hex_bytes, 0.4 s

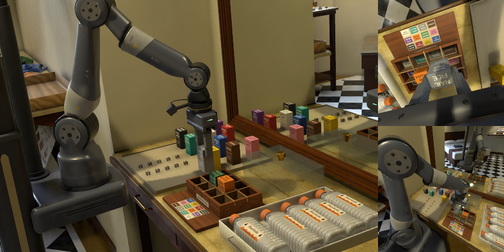R -9 539 1423, 0 100 1, -42 0 91, 42. Base. Camera 700, -3 31 95, 99 10 0

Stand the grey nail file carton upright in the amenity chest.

8A675E834800800800A64800800800
